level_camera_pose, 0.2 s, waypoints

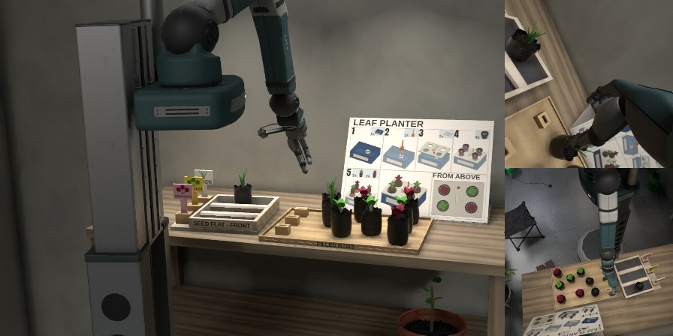R 134 473 2066, 30 95 0, 10 -4 99, 72, tips 15 3 124, 22 90 125, 4 90 125. Base. Camera 634, -1 22 97, 100 4 0
R533618767530595500510496599072t500500500i500500500m500500500 B500500500

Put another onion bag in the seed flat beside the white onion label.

R549623761517598494534500594072t500499500i500501500m499500500
